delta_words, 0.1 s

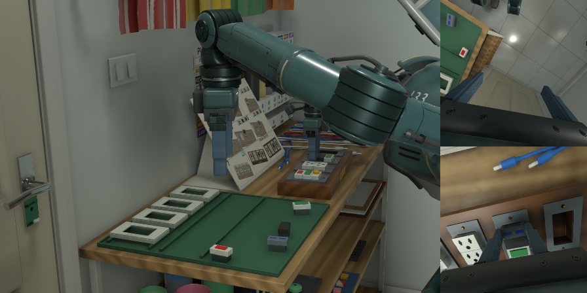R 279 515 1824, 0 100 -1, 36 1 93, 43. L -2 274 963, 0 100 0, -9 0 -100, 110. Base. Camera 1396, -1 26 97, 100 3 0

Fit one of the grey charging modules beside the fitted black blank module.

R down 1 open 13 L right 0 B500500500
